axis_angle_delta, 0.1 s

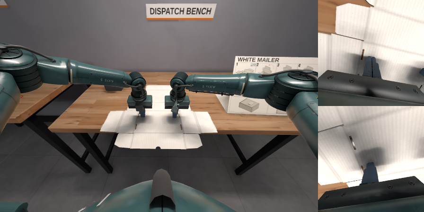R 518 -73 796, 10 -1 -100, 0 100 -1, 0. L 519 97 796, 11 -1 -99, 1 -100 1, 0. Base. Head 1 40. Camera 114 2 1199, 76 2 -64, 2 -100 0

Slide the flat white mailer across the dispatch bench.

right position: -2.4 0.0 -0.9; rotation: -0.23 0.96 0.14 1.0
left position: -2.4 -0.1 -0.7; rotation: 0.14 0.99 -0.04 0.8; gripper: 0.5
base: 0.0 0.0 0.0
head: -0.1 0.0
